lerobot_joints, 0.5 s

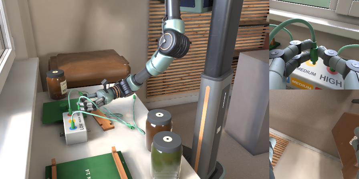R joints -51 146 112 118 -23 -58, 428 -366 255, 0 0 -100, 0 100 0, 126, tips 0 -75 146, 12 74 147, -12 74 147. L joints -33 26 78 -71 -73 -130, 201 649 123, 23 97 -6, 97 -22 9, 6, tips 0 13 144, 12 -10 146, -12 -12 146. Torso joints 881. Base. Camera -538 1177 604, 59 -69 -42, -76 -65 1
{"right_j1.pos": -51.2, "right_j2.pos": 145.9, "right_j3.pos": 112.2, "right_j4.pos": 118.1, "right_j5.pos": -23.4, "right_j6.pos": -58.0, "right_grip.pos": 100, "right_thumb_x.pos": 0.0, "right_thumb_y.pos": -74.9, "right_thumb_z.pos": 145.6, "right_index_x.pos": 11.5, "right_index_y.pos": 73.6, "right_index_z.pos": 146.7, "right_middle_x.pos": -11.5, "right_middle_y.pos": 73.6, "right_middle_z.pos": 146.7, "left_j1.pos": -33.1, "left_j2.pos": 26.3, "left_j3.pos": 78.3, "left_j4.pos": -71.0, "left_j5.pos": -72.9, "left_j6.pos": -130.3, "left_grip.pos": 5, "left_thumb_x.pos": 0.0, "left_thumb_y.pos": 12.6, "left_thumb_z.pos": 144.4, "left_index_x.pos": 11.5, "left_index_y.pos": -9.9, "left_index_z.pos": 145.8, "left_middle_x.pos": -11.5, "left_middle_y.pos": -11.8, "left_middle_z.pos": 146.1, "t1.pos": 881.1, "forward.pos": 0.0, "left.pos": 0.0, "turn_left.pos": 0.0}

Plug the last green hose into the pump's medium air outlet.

{"right_j1.pos": -51.2, "right_j2.pos": 145.8, "right_j3.pos": 112.2, "right_j4.pos": 117.9, "right_j5.pos": -23.4, "right_j6.pos": -57.9, "right_grip.pos": 100, "right_thumb_x.pos": 0.0, "right_thumb_y.pos": -74.9, "right_thumb_z.pos": 145.6, "right_index_x.pos": 11.5, "right_index_y.pos": 73.6, "right_index_z.pos": 146.8, "right_middle_x.pos": -11.5, "right_middle_y.pos": 73.6, "right_middle_z.pos": 146.8, "left_j1.pos": -28.9, "left_j2.pos": 28.5, "left_j3.pos": 63.9, "left_j4.pos": -80.0, "left_j5.pos": -64.4, "left_j6.pos": -126.3, "left_grip.pos": 0, "left_thumb_x.pos": 0.0, "left_thumb_y.pos": -20.2, "left_thumb_z.pos": 123.3, "left_index_x.pos": 11.5, "left_index_y.pos": 15.0, "left_index_z.pos": 132.0, "left_middle_x.pos": -11.5, "left_middle_y.pos": 15.2, "left_middle_z.pos": 132.2, "t1.pos": 881.1, "forward.pos": 0.1, "left.pos": 0.0, "turn_left.pos": 0.0}
